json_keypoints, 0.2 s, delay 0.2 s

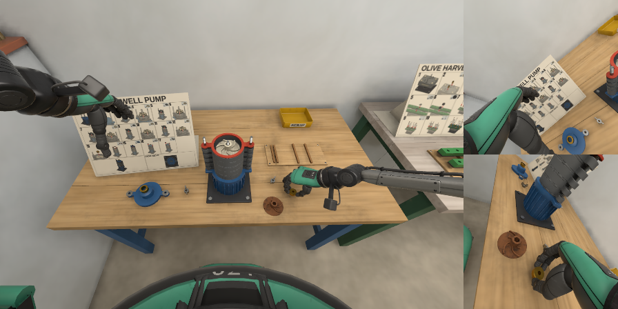R 397 -230 28, 1 0 -100, 57 82 0, 19, tips 15 30 124, 24 64 126, 6 65 125, -10 42 57, -22 41 51. L 410 280 319, 0 0 -100, -100 0 0, 96, tips 15 18 120, 21 -112 121, 4 -112 122, -12 -113 119, -28 -110 98. Base. Head 0 49. Camera 98 0 623, 62 0 -78, 0 -100 0
{"right": {"points": [395.5, -229.9, 148.1, 385.3, -246.5, 28.1, 407.8, -214.1, 28.1], "thumb": [15.3, 29.9, 124.0], "index": [24.4, 63.6, 125.6], "middle": [6.4, 65.1, 125.5], "ring": [-9.7, 41.5, 56.5], "little": [-21.7, 41.3, 51.2]}, "left": {"points": [410.1, 279.7, 439.2, 351.7, 279.5, 319.4, 467.7, 279.9, 318.9], "thumb": [14.7, 18.4, 119.7], "index": [21.5, -111.7, 121.1], "middle": [4.1, -112.0, 122.4], "ring": [-12.4, -113.1, 118.7], "little": [-28.4, -110.4, 98.1]}, "base": [0.0, 0.0, 0.000], "head": [0.001, 0.850]}

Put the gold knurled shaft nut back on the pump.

{"right": {"points": [397.6, -222.3, 221.1, 393.8, -233.4, 101.1, 404.2, -211.7, 101.1], "thumb": [17.3, 45.9, 119.1], "index": [22.4, 55.6, 122.6], "middle": [5.4, 56.1, 122.5], "ring": [-10.7, 43.5, 55.5], "little": [-21.4, 41.4, 50.8]}, "left": {"points": [409.8, 279.7, 439.3, 351.4, 279.5, 319.4, 467.4, 279.9, 319.1], "thumb": [14.8, 17.7, 119.6], "index": [21.5, -111.9, 120.6], "middle": [4.1, -112.1, 122.0], "little": [-28.2, -110.5, 98.1]}, "base": [-0.1, 0.0, 0.000]}
